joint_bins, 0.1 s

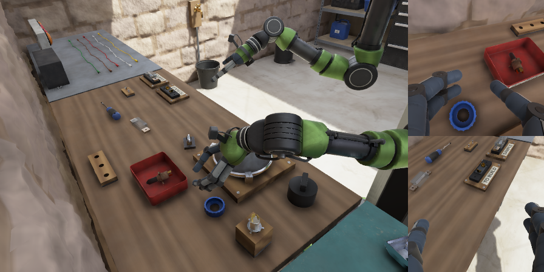R joints 32 -6 125 40 -73 78, 530 -431 164, 62 -44 -65, -57 -82 0, 126, tips 0 -75 146, 12 74 147, -12 74 147. L joints -9 16 90 42 -62 72, 721 66 117, 75 -5 -66, -6 -100 0, 38, tips 0 28 146, 12 -27 146, -12 -27 147. Torso joints 629. Camera 782 540 589, -13 -79 -59, -98 21 -7

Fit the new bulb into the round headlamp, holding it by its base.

128 128 128 128 128 128 255 128 128 128 128 128 128 128 128 128 135 122 139 129 119 131 78 128 128 128 128 128 128 128 128 128 128
